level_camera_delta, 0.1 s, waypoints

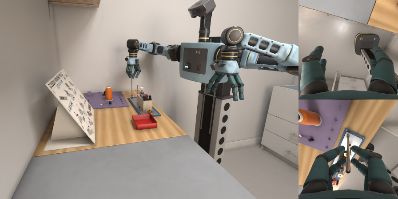R -111 225 1320, 0 100 0, 74 0 67, 13, tips 19 -15 131, 19 15 131, -19 15 131, -19 -15 131. L 308 187 725, 0 100 0, -51 0 86, 112, tips 19 66 131, 19 -66 131, -19 -66 131, -19 66 131. Base. Camera 406, 1 29 96, 100 -2 0

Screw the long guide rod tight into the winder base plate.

R505501511500422500499t500499499i500500500m500500500r500501500 L499500500500500500500 B501501499
